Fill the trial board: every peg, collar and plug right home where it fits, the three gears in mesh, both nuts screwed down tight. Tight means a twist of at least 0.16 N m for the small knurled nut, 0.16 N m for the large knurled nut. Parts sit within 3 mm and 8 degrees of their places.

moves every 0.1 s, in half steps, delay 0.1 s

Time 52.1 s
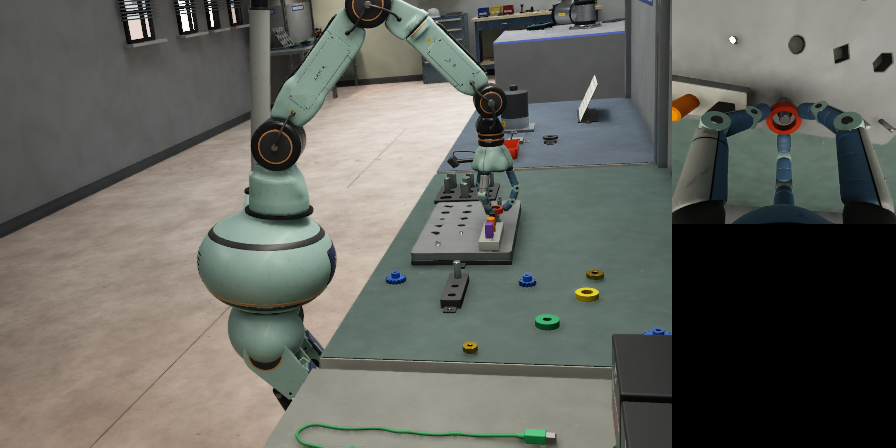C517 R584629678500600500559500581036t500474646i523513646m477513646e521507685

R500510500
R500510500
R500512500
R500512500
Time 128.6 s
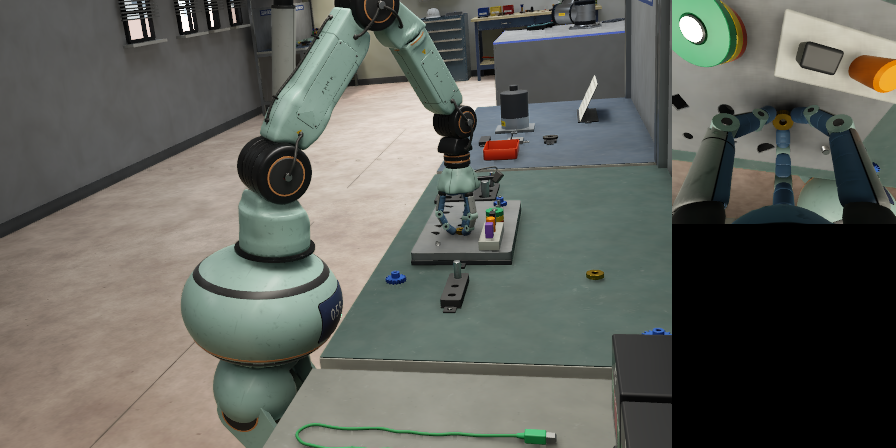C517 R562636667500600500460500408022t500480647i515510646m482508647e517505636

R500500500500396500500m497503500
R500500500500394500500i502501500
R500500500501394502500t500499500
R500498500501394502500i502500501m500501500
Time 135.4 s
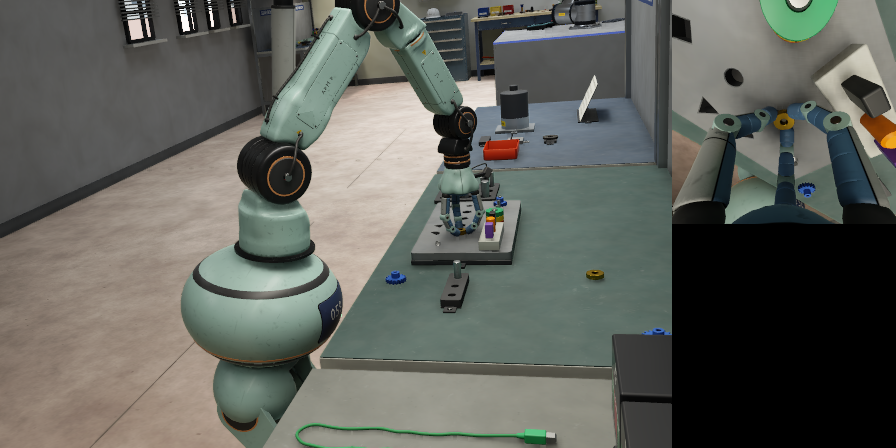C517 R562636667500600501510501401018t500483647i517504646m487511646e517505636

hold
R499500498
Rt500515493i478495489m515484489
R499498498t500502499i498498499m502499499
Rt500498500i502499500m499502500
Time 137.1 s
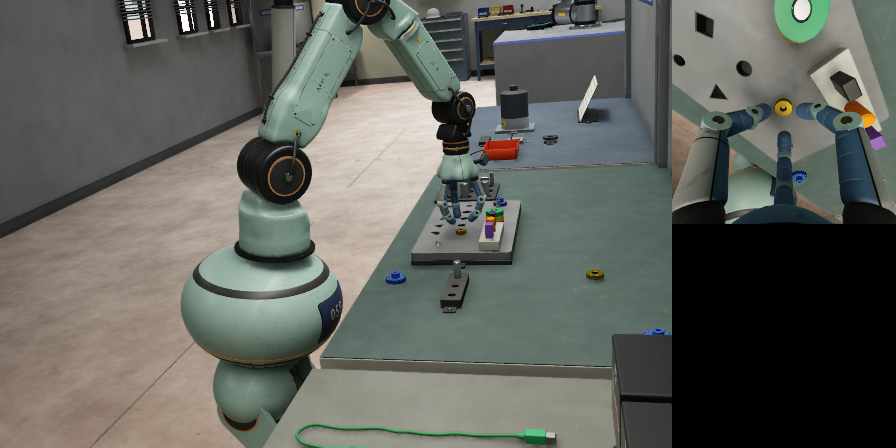C517 R562623667500600500511500401039t500472646i524513646m476514646e511500633

R515444481501492502500i504503500
R532466460500482500500
R549486442500474500500
R561502428500468500500
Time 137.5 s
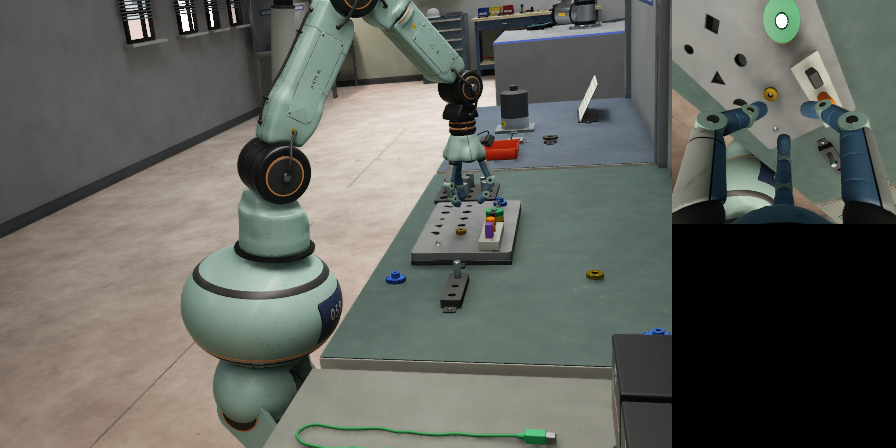C517 R568616659500600500523500403045t500470646i527515646m473515646e509498628

R566512419500464500500
R568514415500464500500
R570514417500464500500
R571514415499462498500
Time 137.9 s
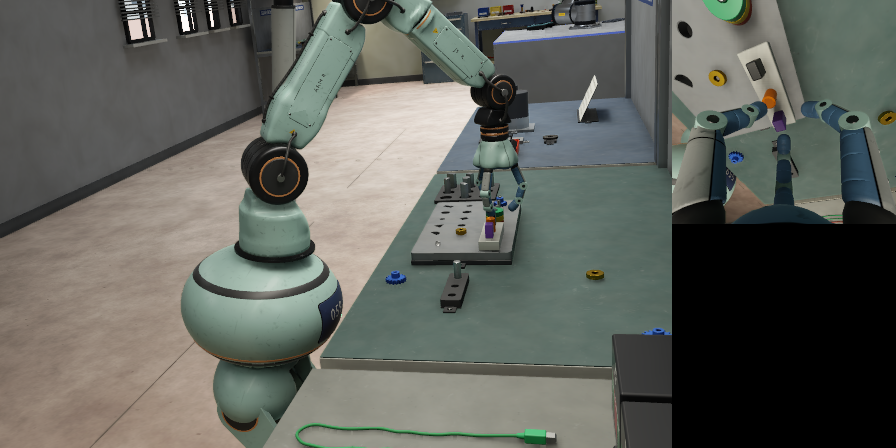C517 R585619638499600501551501414045t500470646i527516646m473515646e517502622

R571516415499460498500
R568516415499462498500
R568516415499462498500
R568514418500462500500
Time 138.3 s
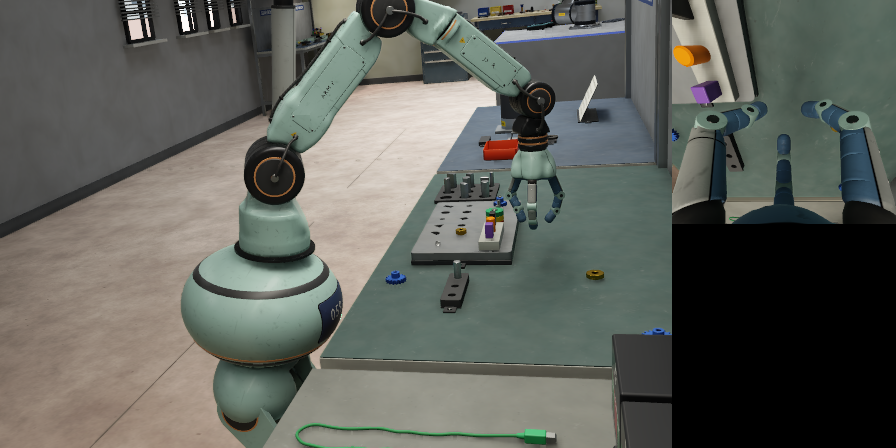C517 R598622621500600500571500430045t500470646i527516646m473515646e527510615

R568514418500462500500
R566518419500464497500
R563522427500468497500
R547534444499474498500
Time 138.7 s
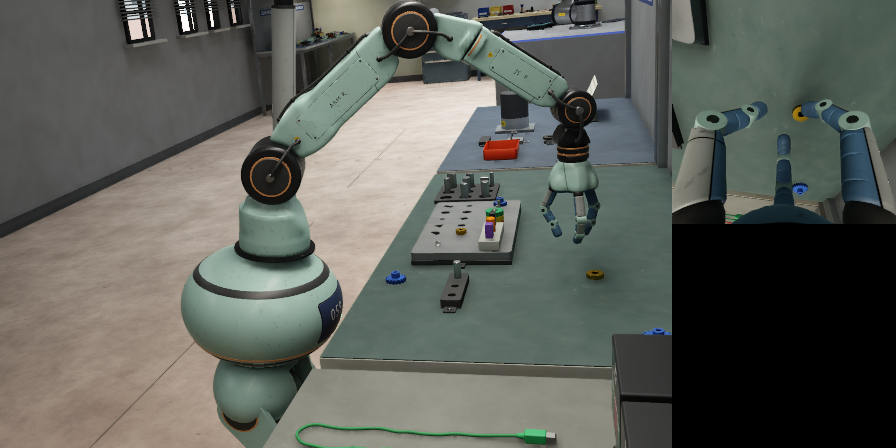C517 R612626604500600501587501451045t500470646i527516646m473515646e537521608

R532546463499482498500
R515548481
R504544492
R502530499499498498500
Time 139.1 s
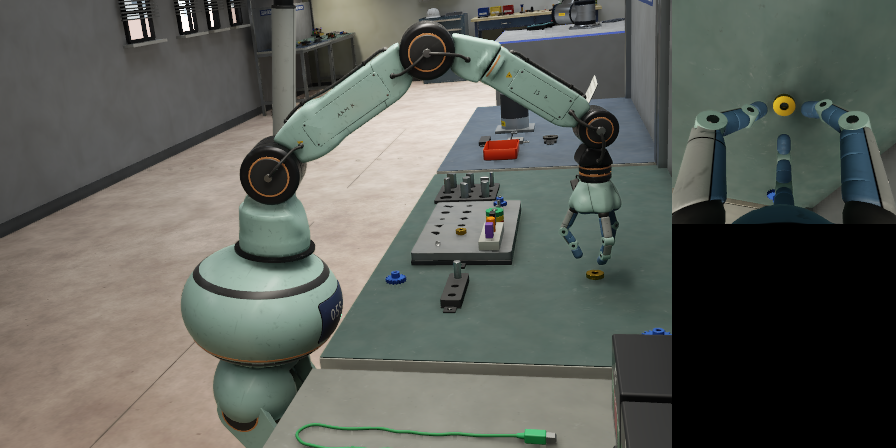C517 R617636598500600500591500459045t500470646i527516646m473515646e542529605

R500514500
R500506500500500500500
hold
hold
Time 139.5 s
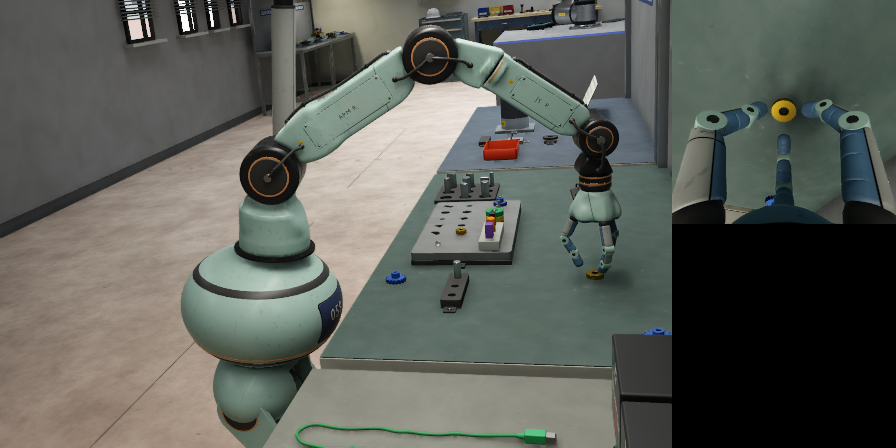C517 R617638598500600500591500459045t500470646i527516646m473515646e543530605

hold
R498502501
R498506501
R499512498
R499518498
R499520498
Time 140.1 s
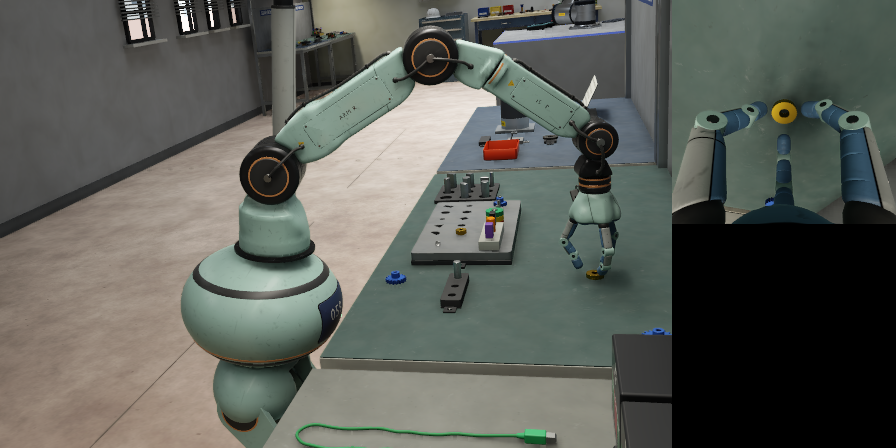C517 R617640598500600500591500459045t500470646i527516646m473515646e543532605

R500516500t500505500i496498500m504498500
R500510500
Rt500505500i496498500
R500502500t500505500i496498500m504498500
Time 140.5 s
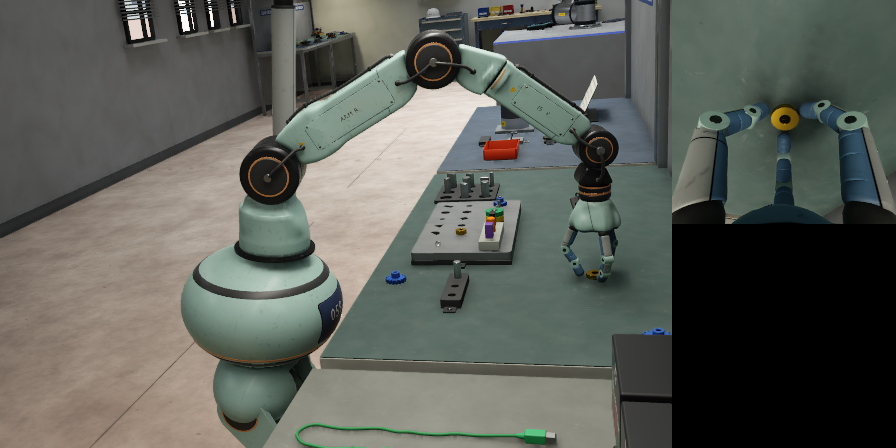C517 R616643598500600500591500459038t500474646i524514646m476514646e544533605

Rt500505500i496498500m504498500
Rt500505500i496497500m504498500
Rt500499500i501500500m504498500
Rt500501499i499498499m501499499
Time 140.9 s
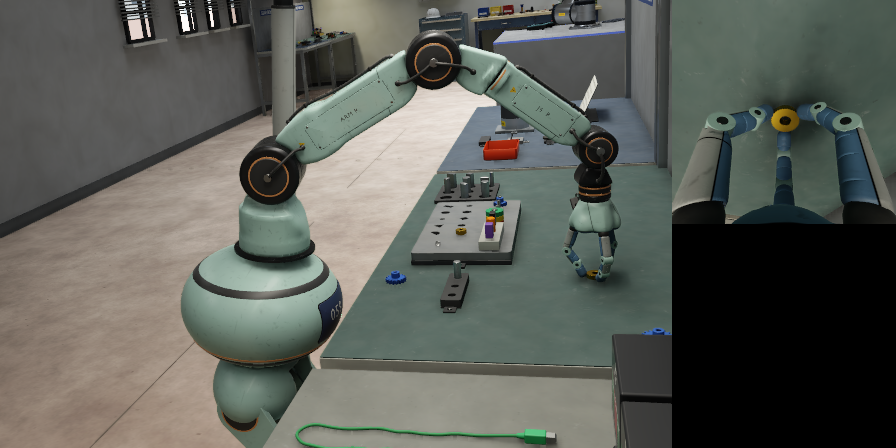C517 R616643598500600500591500459031t500478647i521513647m480512647e544533605

R500498500t500506497i492495496m506496497
R500494500t500511496i487493495m509494496
R500482500i488493495m509495496
R500468500t500509497
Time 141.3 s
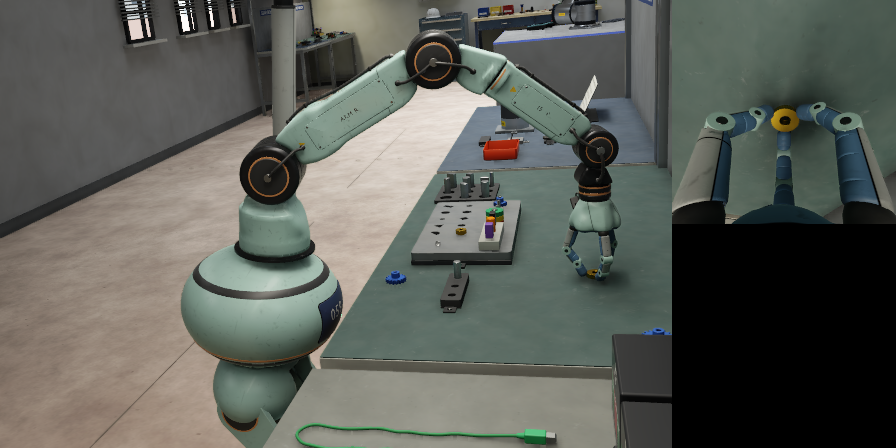C517 R616642598500600500591500459029t500479646i520513646m481511646e544532605

R500450500i490492496
R498438501i489492495m510494495
R492436506500496500500t500510496i488491494m512493495
R481444515500492500500t500512495i486490493m513493494
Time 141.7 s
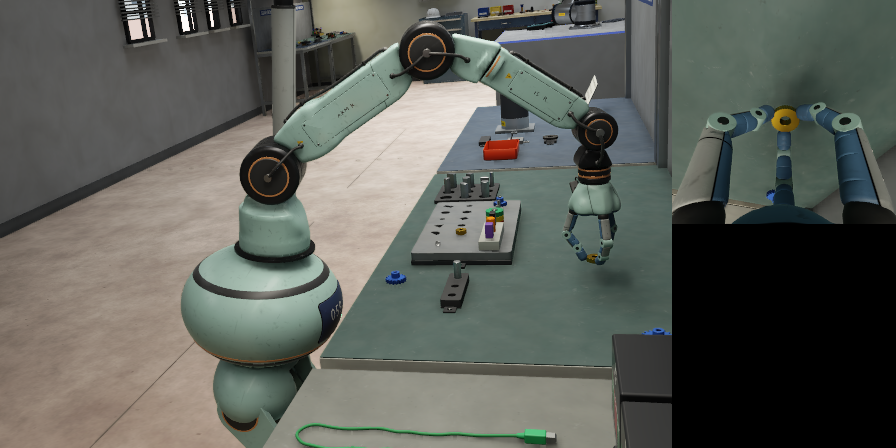C517 R616631598500600500591500460029t500479646i520513646m481511646e539525606

R463456528500484500500i485490493
R444470542500476500500m513493494
R430482553501470502500
R419490559501468502500
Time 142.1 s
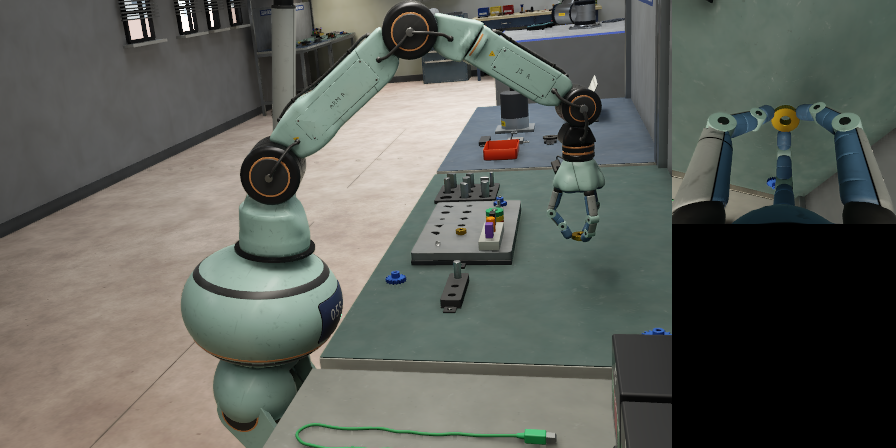C517 R607623606501600500596499473028t500479646i520512646m482511646e531514610

R416492562500466500500
R416492562498464501500
R418492560500464503500
R416494562501464502500
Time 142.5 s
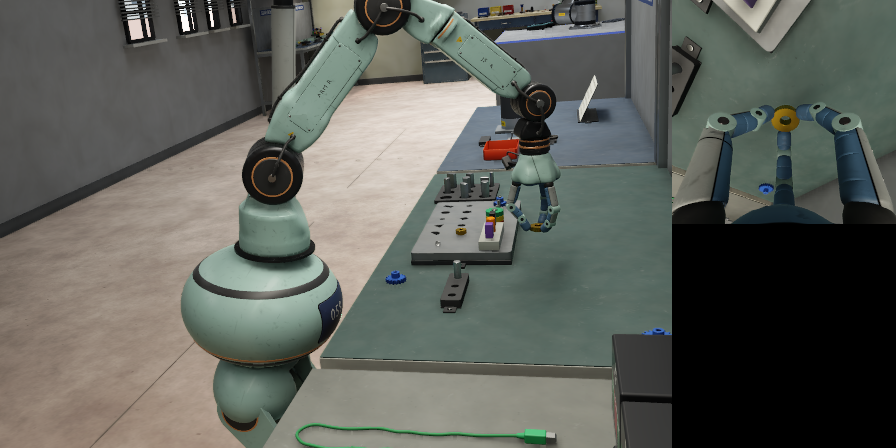C517 R589621619501600499600499499028t500479646i520512646m482511646e519503615

R418494560501466502500
R418492560501466502500
R417492563501466502500
R416494562501464502500
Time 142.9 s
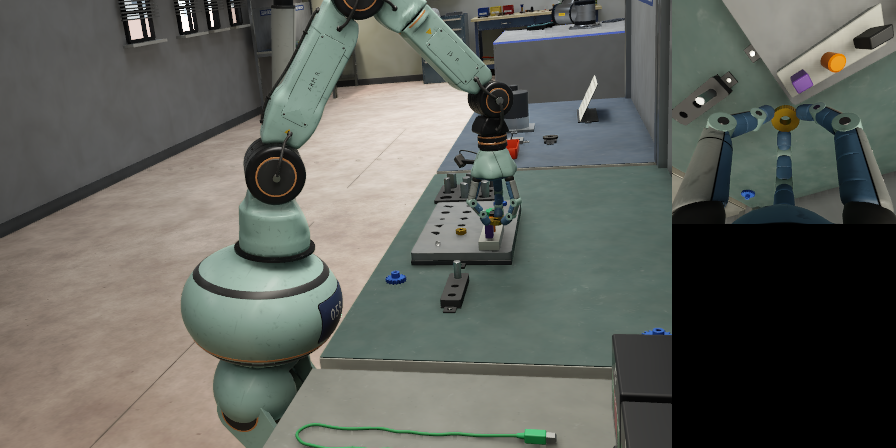C517 R571619633501600500597499526028t500479646i520512646m482511646e508496619

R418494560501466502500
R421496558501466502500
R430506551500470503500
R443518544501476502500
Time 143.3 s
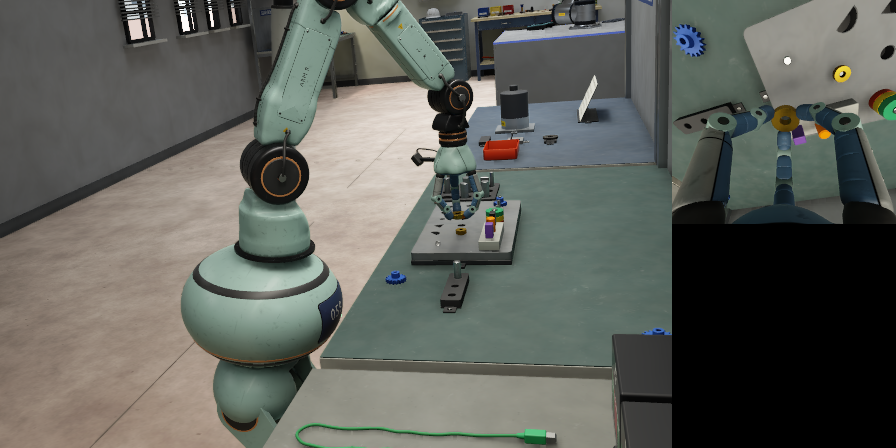C517 R551619647500600499585500552028t500479646i520512646m482511646e499492622

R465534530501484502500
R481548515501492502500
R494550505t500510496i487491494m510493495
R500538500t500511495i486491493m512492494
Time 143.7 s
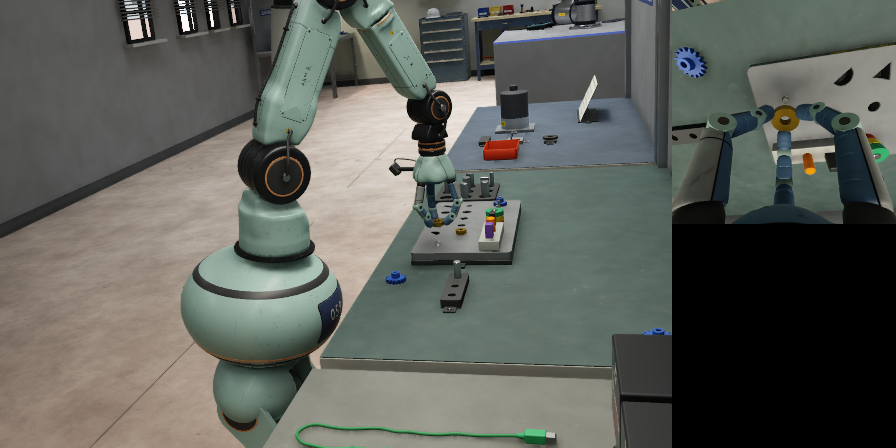C517 R546627652500600500581500559028t500479646i520512646m481511646e503495626

R500524500t500512495i485491493
R500512500t500510496i487492494m510494495
Rt500509497i489494496m508495497
hold
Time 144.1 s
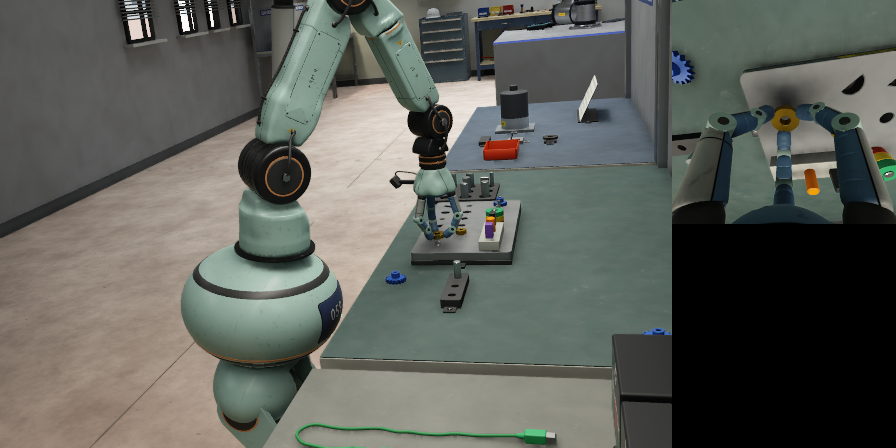C517 R546632652500600500581500558028t500479646i520512646m481511646e506496627

hold
R499502498i490493495m509494496
R500504500
R500506500
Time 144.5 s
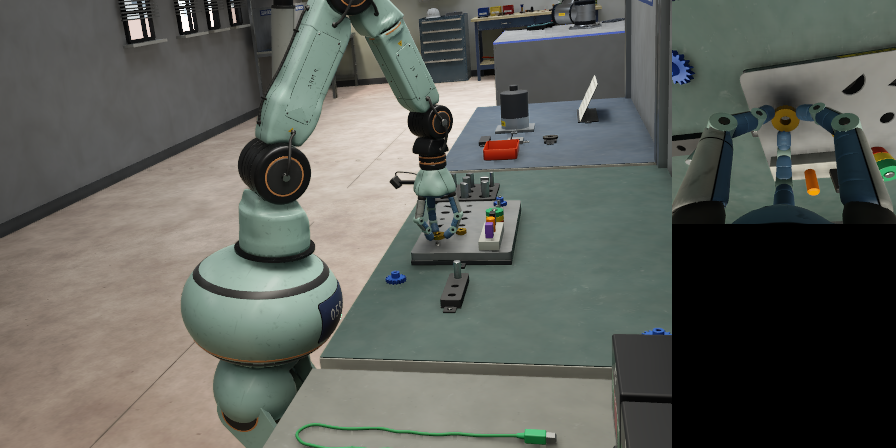C517 R546632652500600500581500558029t500479647i520513646m480511646e507496627

R500510500
R500510500
hold
hold
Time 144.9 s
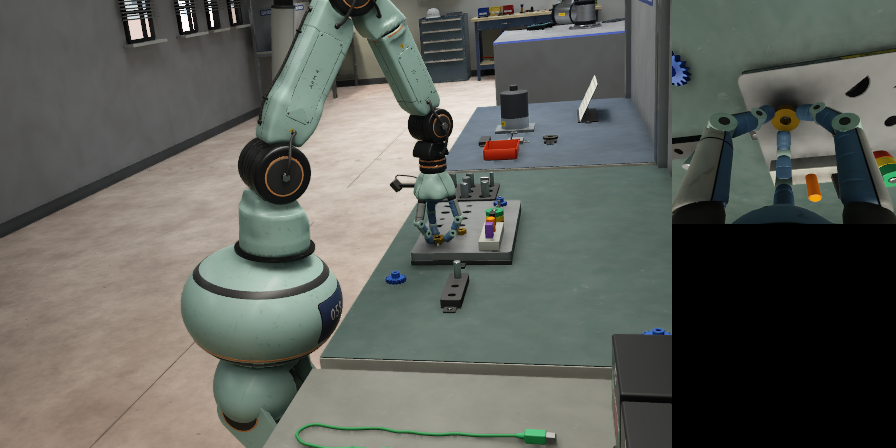C517 R546634652500600500581500558029t500479647i521512646m481511646e508497628

hold
R502500499500526500500t500510495i488492494m511495495
R502500499499558498500i487491494m512494495
R500500500499584498500t500511495i485492493
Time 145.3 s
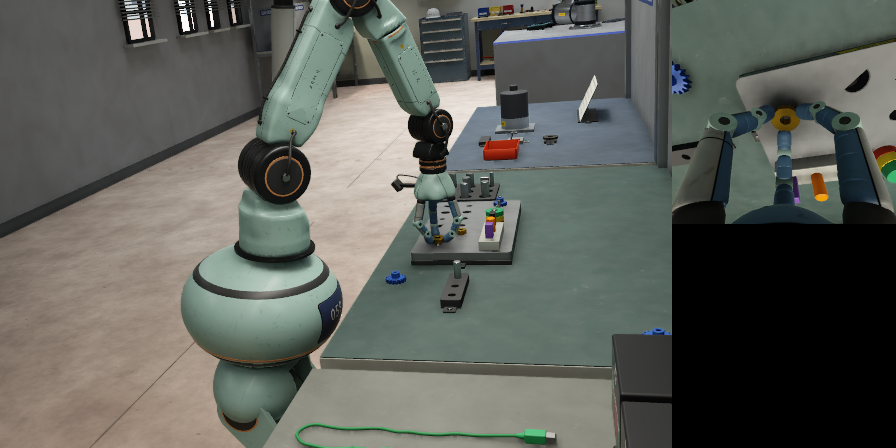C517 R546634652500600500592500540028t500479646i522511646m482512646e508497628

R500500500500600500500t500512495i482492492m512491494
R502500499500606500500t500513494m512491493
R502500499499608498500t501515493i480491490m514490492
R502500499499610498500i479491490m515490492
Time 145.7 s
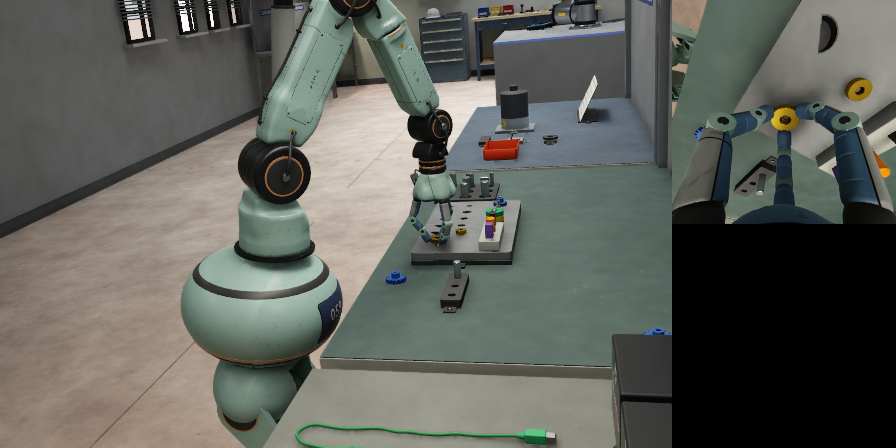C517 R546634652500600500589500455028t500478646i521511646m482510646e508497628

R502500499500610500500t501516493
R502500499500608500500
R503500498498608501500
R503500498497608500500
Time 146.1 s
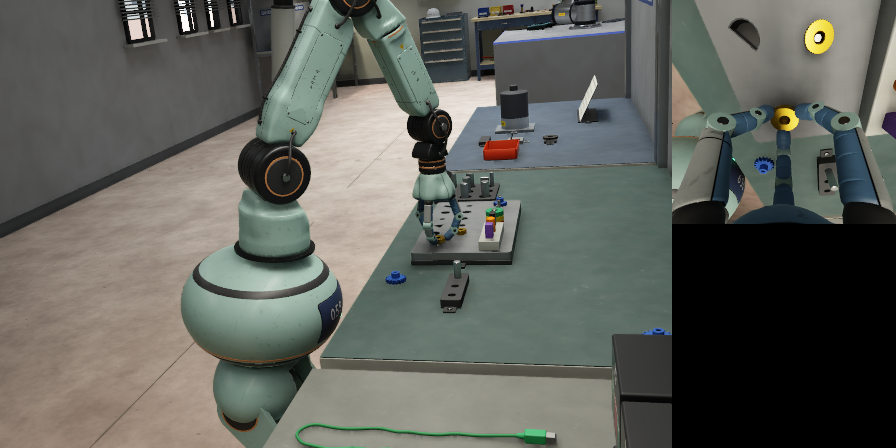C517 R546634652500600500538500407028t500478647i520511646m481510646e508497628

R502500496499608498500
R500500497499608498500t501517492i482492491
R502500496500606500500
R502500496498592501500
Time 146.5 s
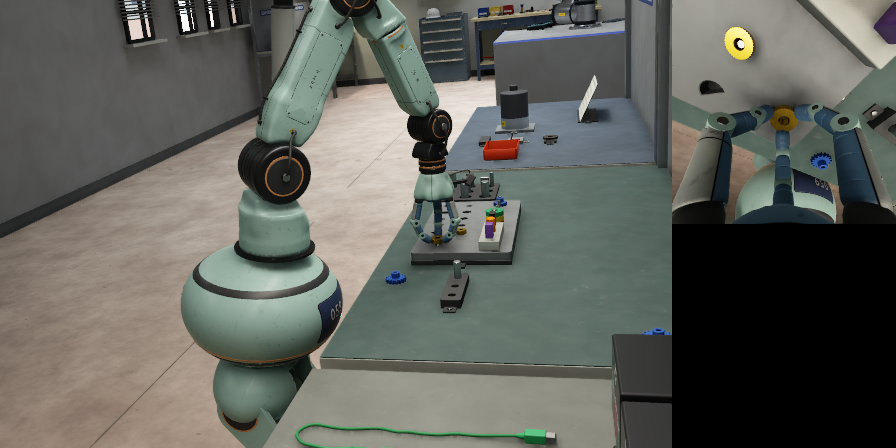C517 R546634652500600501451501413028t500478647i519512646m480509646e508497628

R499500496497572500500m518492491
R499500496499540498500
hold
hold
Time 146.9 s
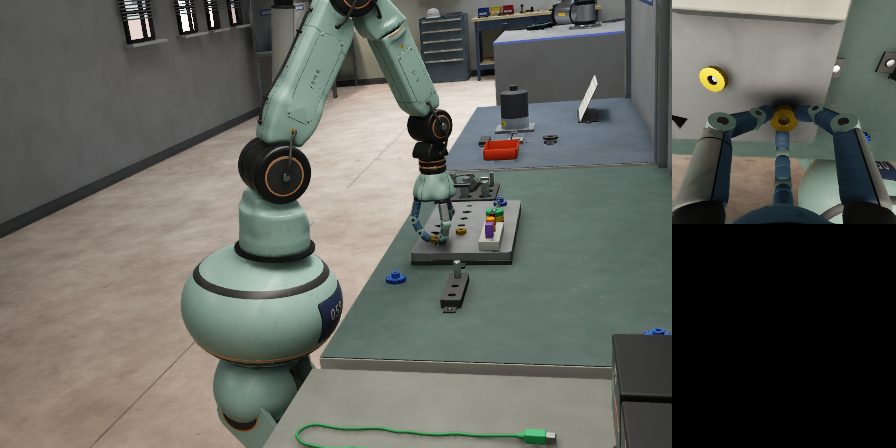C517 R546634652501600500431501428028t500478646i518512646m480509646e508497628

R500500500500500500500
Ri484490492m519493491
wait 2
R500500500500500500500
Ri483489491
hold
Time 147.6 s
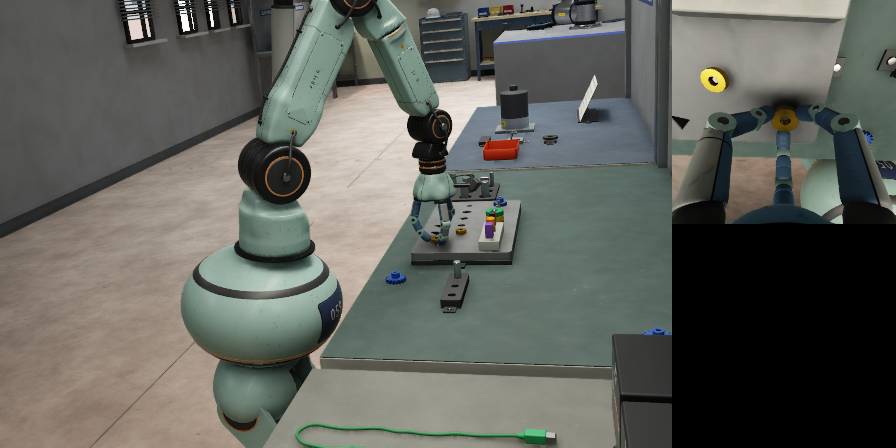C517 R546634653501600501430501428028t500479646i519512646m481510646e508497628

hold
R499500498500498500500t500514494i484489491m518492491
R499500496498490501500t500507497i492494496m509496496
R501500494498476501500t500499500i500501500m500500501
R499500496500442500500t500498500i502502500m498502500
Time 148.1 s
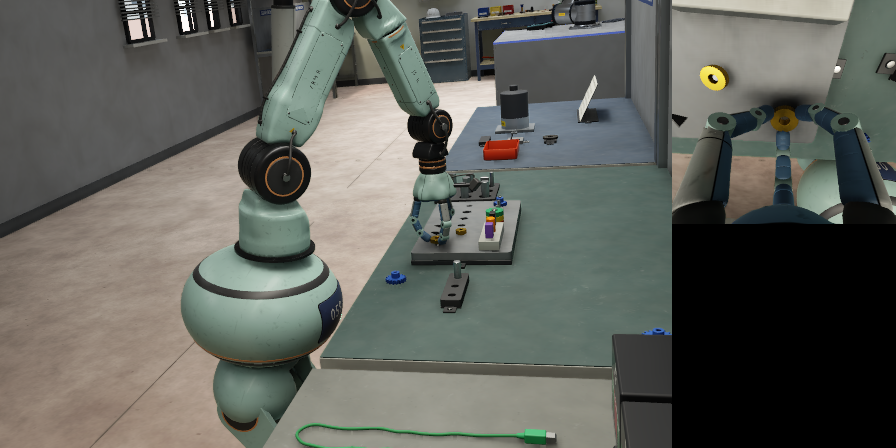C517 R546634652500600500437500422030t500477647i519512646m479510646e508497628

R499500496500410500500t500497500i504502500m497503500
R500500497500396500500t500497499i504502500m498503499
R500500500501396502500i503501500
R500500500501392502500
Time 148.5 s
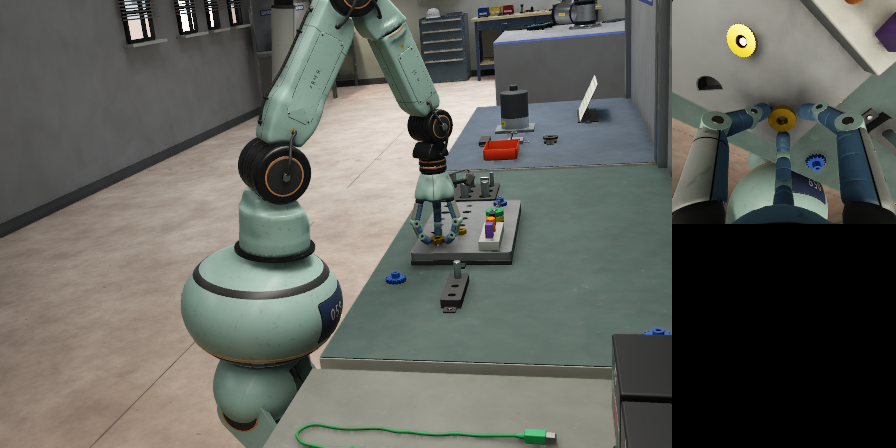C517 R546634652500600500504500400038t500473646i523515646m477513646e508497628

R500500500500392500500
R500500500500394500500
R500500500501396502500
R500500500501394502500t500499500m499501500
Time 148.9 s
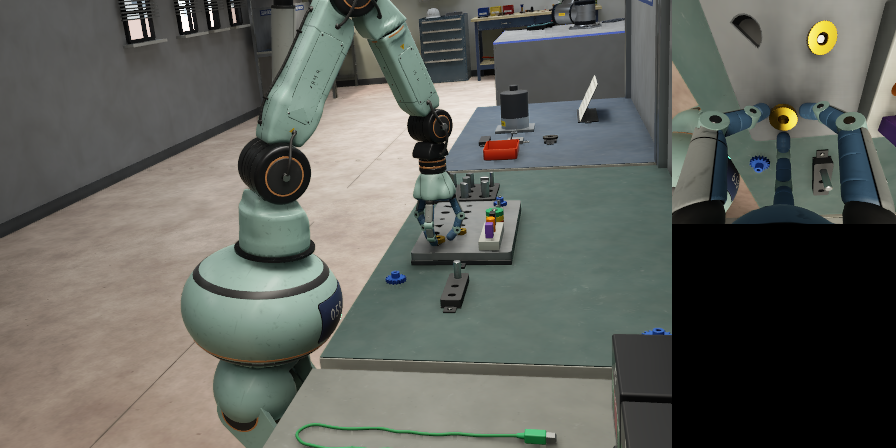C517 R546634652500600500581500441038t500473646i524515646m476513646e508497628

R500500500503394500500
R500500500503396500500t500499501
R500500500500396500500
R500500500500394500500
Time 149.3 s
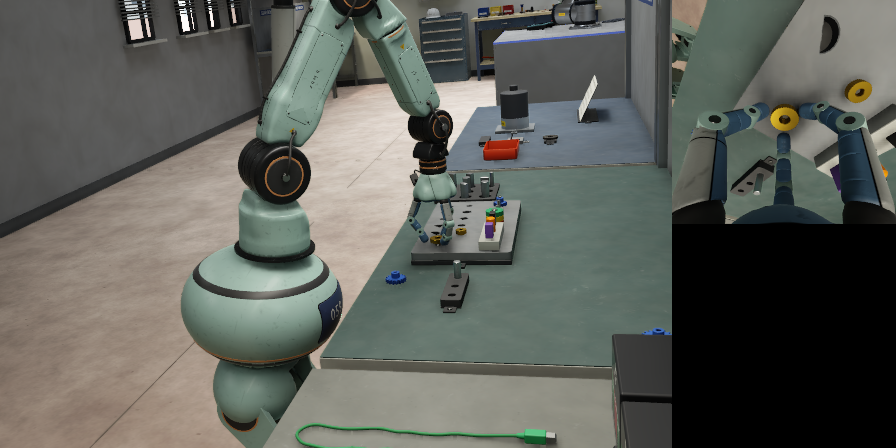C517 R546634652500600500600500506040t500472647i524515646m475514646e508497628

R500500500500392500500i501499500
R500500500501396502500
R500500500501396502500
R500500500500394500500
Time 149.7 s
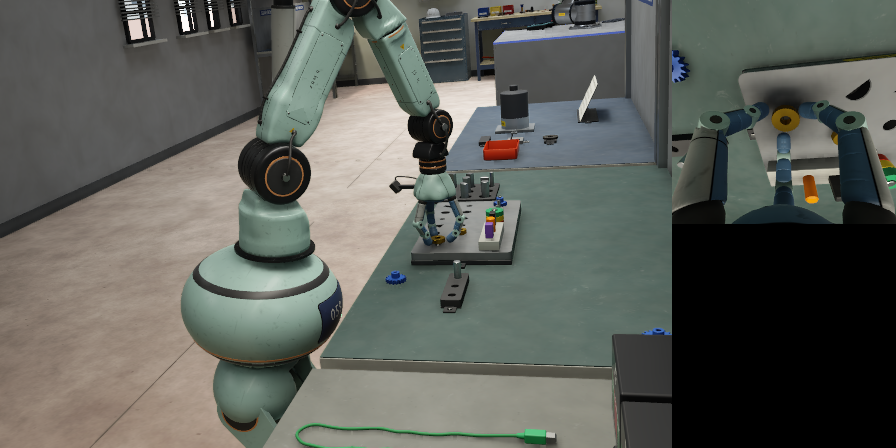C517 R546634652500600500565500576040t500472647i524514646m475514646e508497628

R500500500500392500500
R500500500501394502500
R500500500501394502500
R500500500502396499500
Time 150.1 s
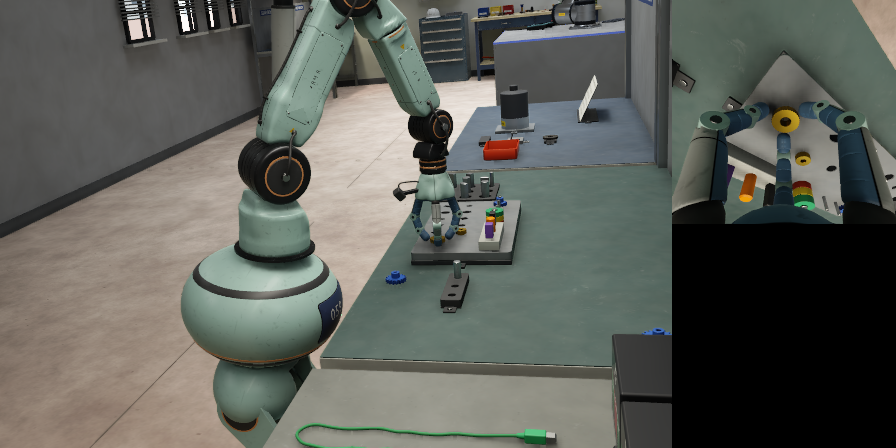C517 R546634652500600500481500598040t500472647i525514646m475514646e508497628

R500500500502394499500
R500500500500394500500
R500500500500394500500
R500500500501394502500
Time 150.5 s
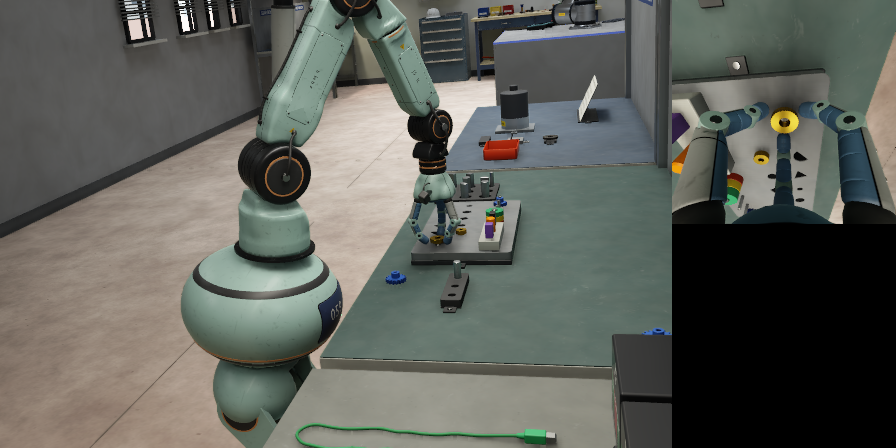C517 R546634652500600500417500555040t500472647i525514646m475514646e508497628

R500500500501394502500
R500500500500392500500
R500500500502398499500t500505500i496498500m504498500
R500500500502418499500
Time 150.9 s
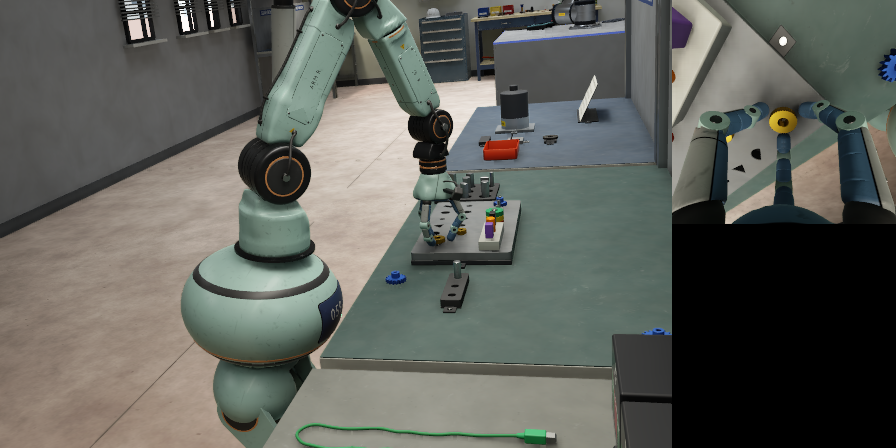C517 R546634652500600500401500490039t500473647i524513646m476513646e508497628

R500500500500440500500t500505500i496498500
R500500500500466500500t500505500i496498500m500501500
Rt500500499i496498500
Rt500500499i496498500
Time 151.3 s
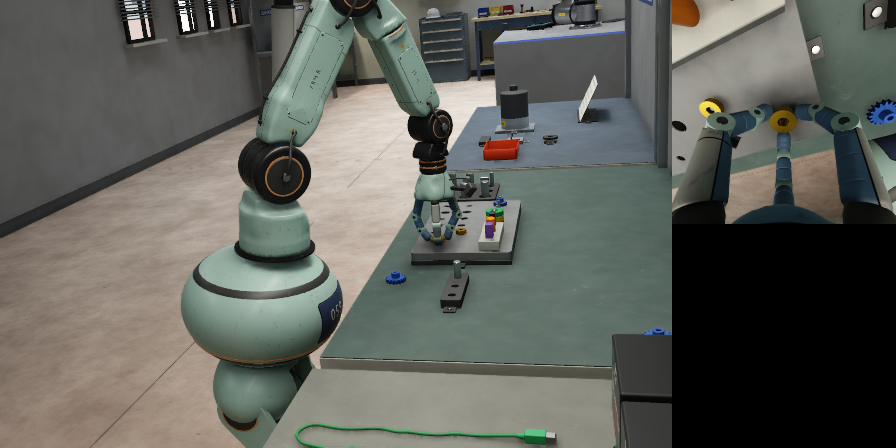C517 R546634652500600500408500461032t500477647i519511647m477513646e508497628

Rt500503499i499500500m501500500
R500500500500506500500t500509497i494497497m507496497
R500500500500528500500t500512496i490494495m511493496
R498500501498556501500t500510497i491495496m509494497
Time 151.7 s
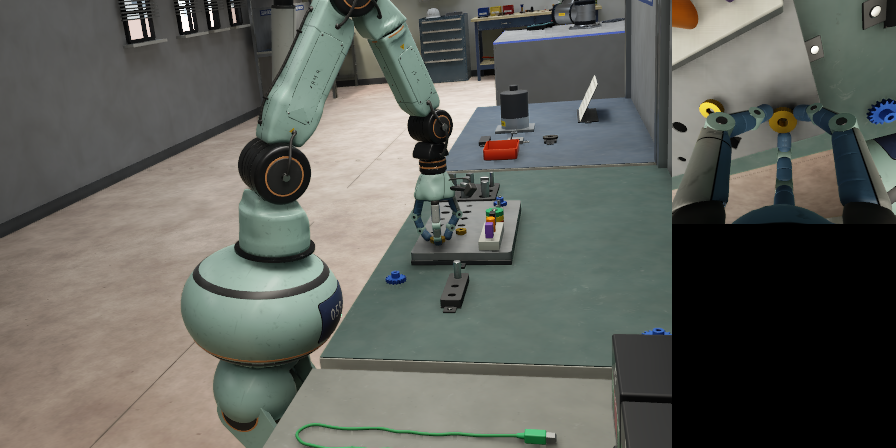C517 R546634652500600500405500470029t500478646i518510646m479513646e508497628

R498500501498582501500t500510496i489494495m510493496
R500500500500600500500t500512496i487494494m511491495
R500500500499608498500t500514494i485493492m512490493
R500500500499610498500t500514494i483492491m514488492
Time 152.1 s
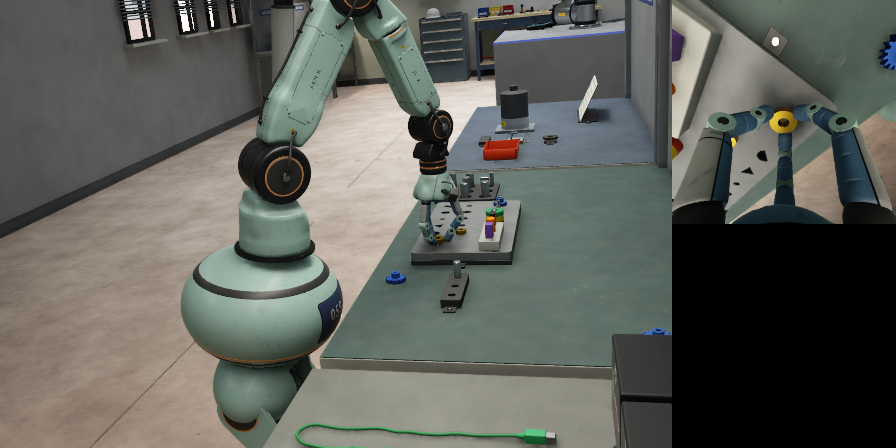C517 R546634652500600500408500539028t500479647i518510646m480514646e508497628

R500500500500610500500t500515493i482490490m516487491
R500500500500612500500
R503500500500608500500
R503498500500610500500m516486491
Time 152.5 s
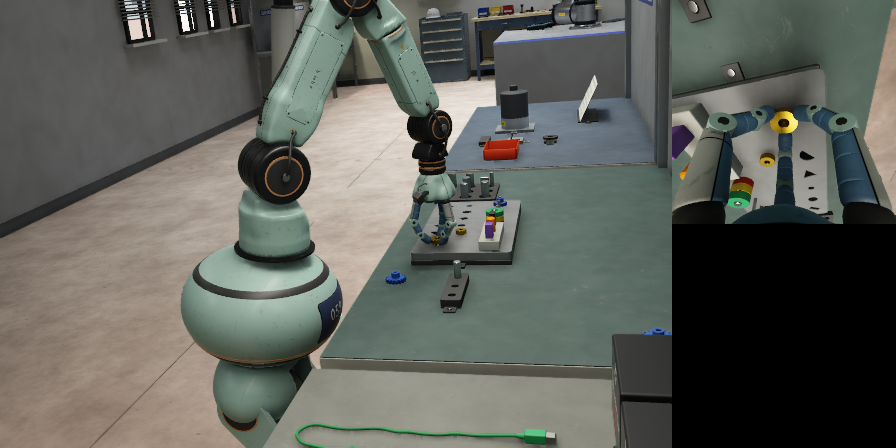C517 R546635652500600500465500594028t500479646i518510646m480514646e508497628

R503498500498610501500
R503500500497610500500
R503500498499610498500
R503498498499610498500i480491489m515486491
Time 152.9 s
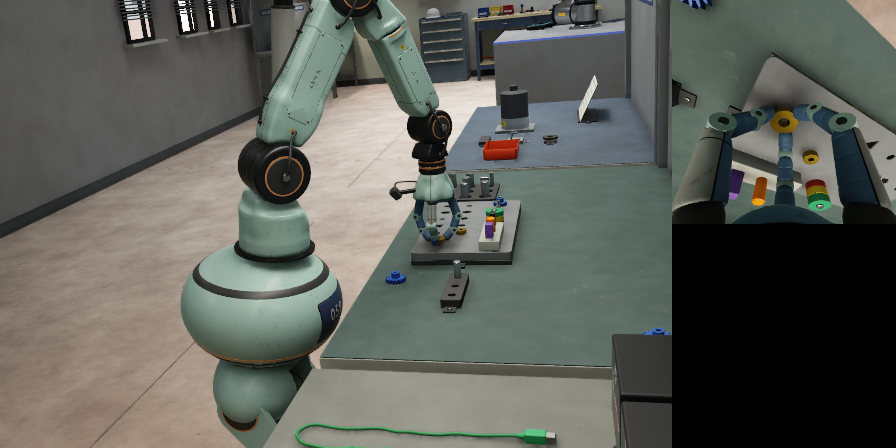C517 R546635652500600500546500589028t500479646i519510646m481514646e508497628

R503500498500610500500
R503500498500610500500
R504498495500608500500i480492490m514485492
R504500495499608498500
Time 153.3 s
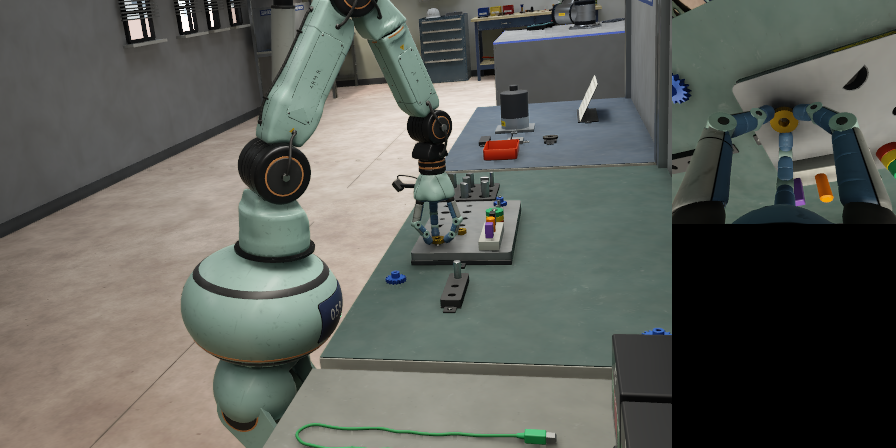C517 R546635652500600500596500527028t500479646i519509646m481514646e508497628

R502500496497610500500
R501498494498610501500
R501500494500610500500
R500500493499610498500i479493489m513486491
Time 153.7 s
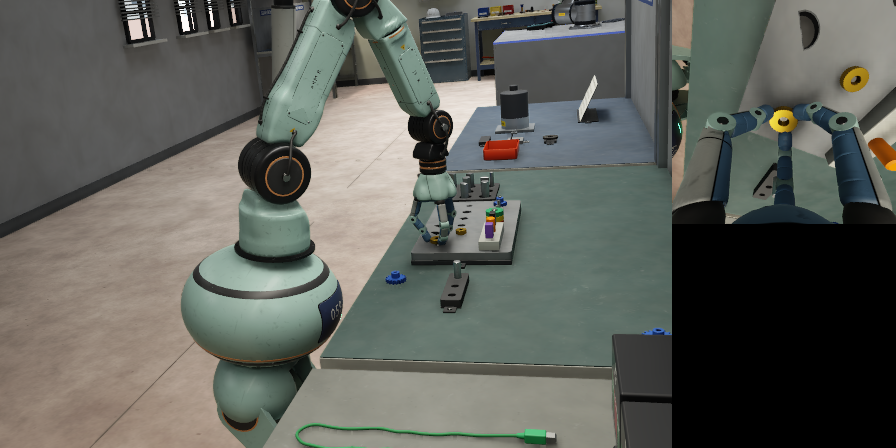C517 R546635652500600500585500448028t500478647i519509646m481512646e508497628

R498500494497612500500
R498500494498610501500
R496498495500608500500
R496498495500608500500i481493491m514487492
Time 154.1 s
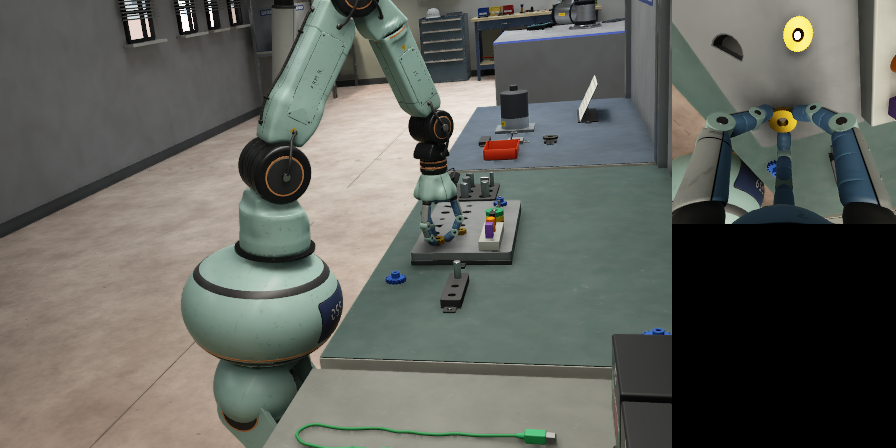C517 R546635652500600500520500402028t500478647i518509646m480512646e508497628

R496500495498610501500
R496500498498608501500
R496498498497592500500
R496498498497570500500
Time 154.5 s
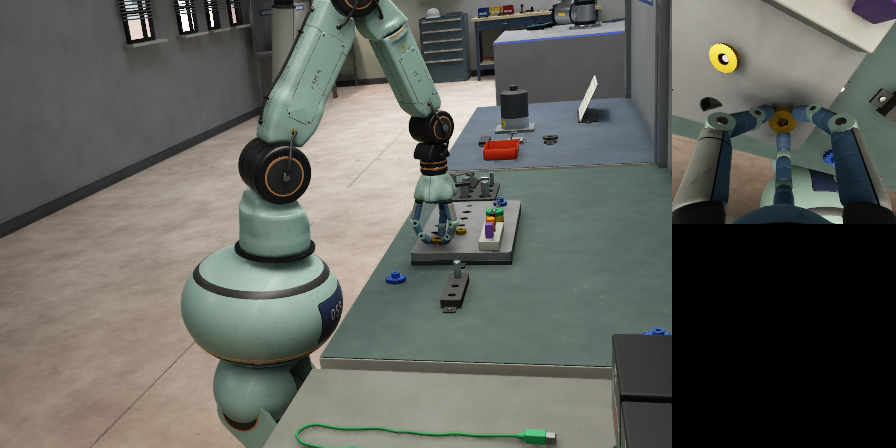C517 R546635652500600500446500416028t500478647i517509646m479511646e508497628

R497500500498540501500
R497500500500514500500
R497498500500502500500
Ri483492491m516487491
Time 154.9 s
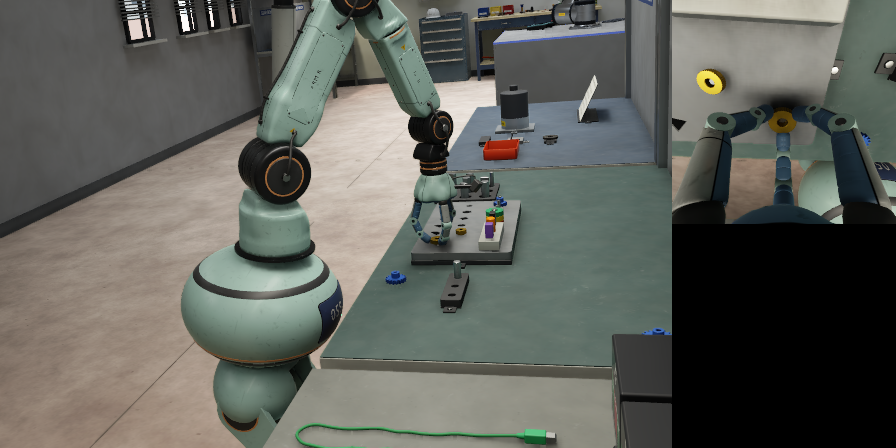C517 R546635652500600500431500428028t500478647i517510646m479511646e508497628

R500500500500500500500
hold
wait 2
R497500500498490501500t500514494i486493492m514489492
R497498500498476501500t500506498i494497497m506495497
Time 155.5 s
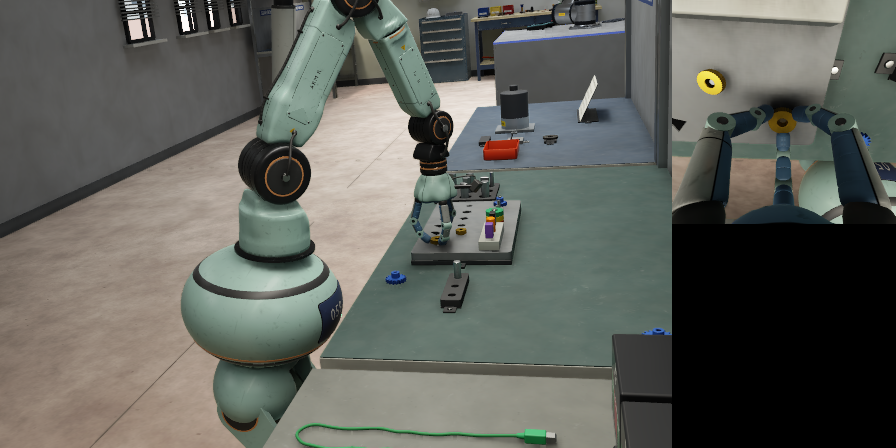C517 R546635652500600500433500426028t500478647i517510646m478511646e508497628

R497498500500444500500t500499500i501500500m500501500
R497500500500410500500t500497500i503501500m498502500
R497500500501394502500t500496500i504502500m497503500
R498500501501394502500i503501500m497503500
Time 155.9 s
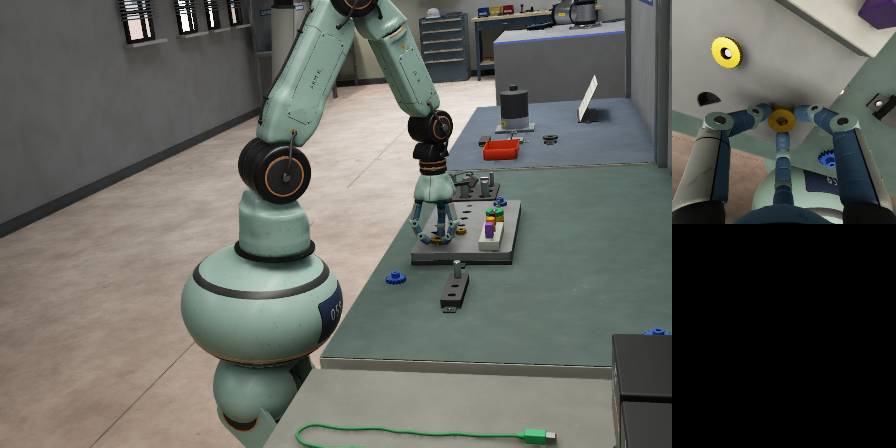C517 R546635652500600500485500401035t500474647i520512646m476512646e508497628

R500500500500396500500m499501500
R500500500500392500500i503501500
R500500500501394502500m501500500
R500500500501394502500i503501500
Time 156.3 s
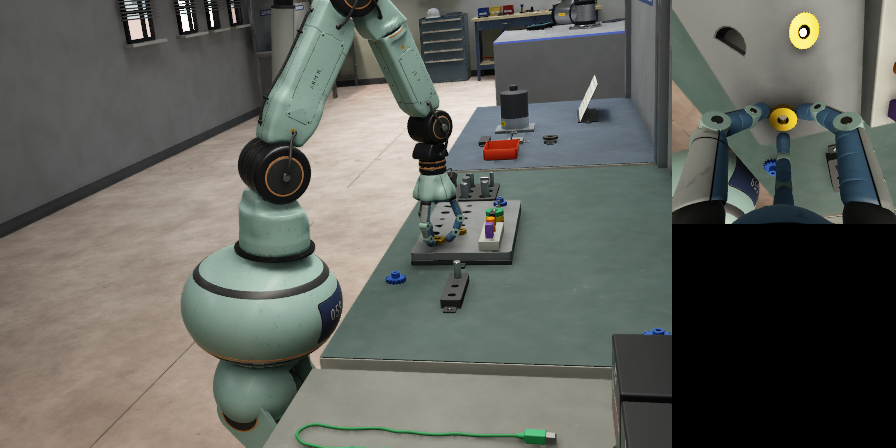C517 R546635652500600500567500426038t500473647i523513646m475513646e508497628

R500500500503394500500
R500500500503392500500
R500500500500394500500m500501500
R500500500500396500500i500501500
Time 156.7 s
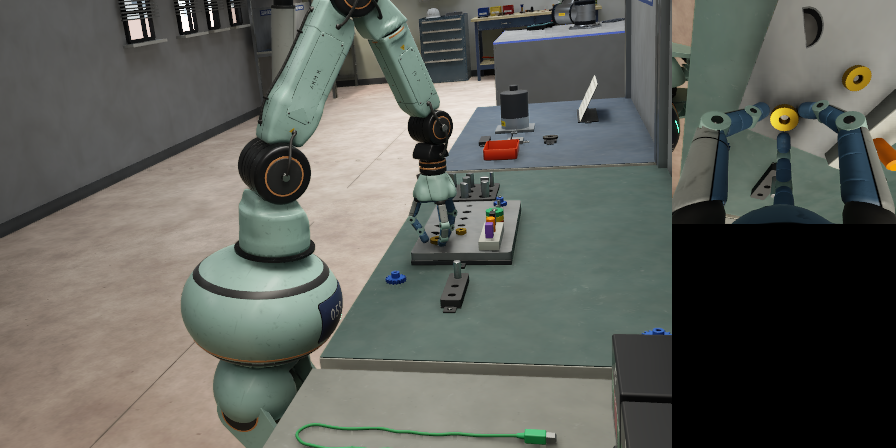C517 R546635652500600500599500487039t500473647i524513646m476514646e508497628

R500500500500392500500
R502500499500394500500
R500500500501394502500
R500500500501394502500
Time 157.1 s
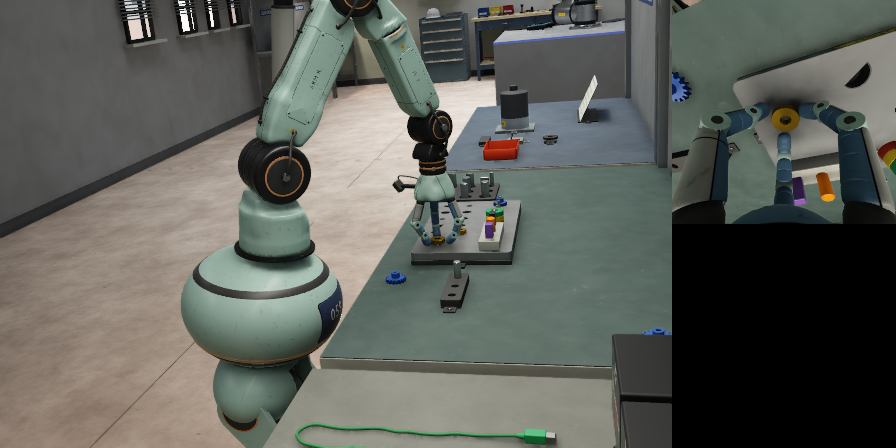C517 R546635652500600500578500562040t500473647i524514646m476514646e508497628

R500500500500396500500
R500500500500396500500
R500500500501394502500
R500500500501392502500
